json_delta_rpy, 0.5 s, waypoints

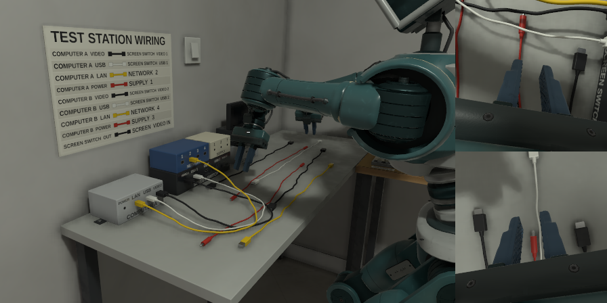R 487 -606 76, 4 -50 -87, -99 -10 1, 23. L 489 6 76, 1 51 -86, 100 -2 0, 23. Base. Camera -28 906 420, 51 -81 -27, -84 -54 1

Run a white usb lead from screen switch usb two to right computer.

{"right": {"position": {"x": 0.1, "y": 0.2, "z": 0.3}}, "left": {"position": {"x": 0.1, "y": 0.0, "z": 0.2}}, "base": {"forward": -3.9, "left": -37.3, "turn_left": 0.0}}
